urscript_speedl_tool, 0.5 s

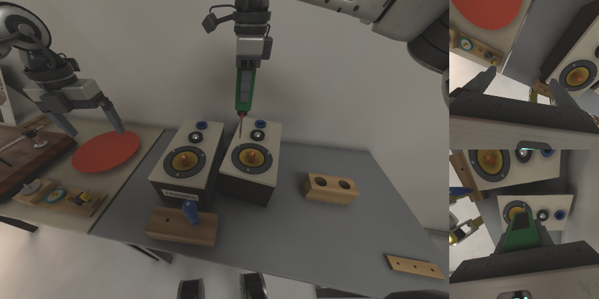R 50 166 370, 0 100 0, 10 0 100, 42. L -335 241 311, 0 100 0, 100 0 9, 110. Base. Head -5 45. Camera 1255, 0 71 71, 100 0 0

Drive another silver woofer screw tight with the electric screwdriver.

speedl(in_tool([0.000, 0.002, 0.015, 0.00, 0.00, 0.00]), a=5) # right
rq_move(181) # right
speedl(in_tool([0.000, 0.000, 0.000, 0.00, 0.00, 0.00]), a=5) # left
rq_move(0) # left
set_base([0.000, 0.000, 0.000])
set_head([0.00, 0.00])
